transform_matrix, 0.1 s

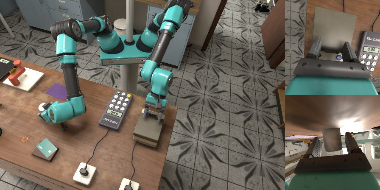R 655 -504 36, -51 -57 -64, 75 -66 -1, 68. L 791 14 114, 51 -26 -82, -45 -89 0, 59. Camera 1217 -156 867, -59 15 -80, 16 99 7
right matrix: 0.419 0.749 -0.514 0.655 0.481 -0.663 -0.573 -0.504 -0.770 -0.007 -0.638 0.036; gripper: 0.068
left matrix: 0.728 -0.454 0.515 0.791 -0.371 -0.891 -0.261 0.014 0.577 -0.001 -0.817 0.114; gripper: 0.059

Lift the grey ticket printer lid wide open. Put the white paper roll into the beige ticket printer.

right matrix: 0.420 0.749 -0.512 0.653 0.483 -0.662 -0.573 -0.505 -0.769 -0.006 -0.640 0.034
left matrix: 0.727 -0.454 0.516 0.793 -0.371 -0.891 -0.261 0.013 0.578 -0.002 -0.816 0.111; gripper: 0.056
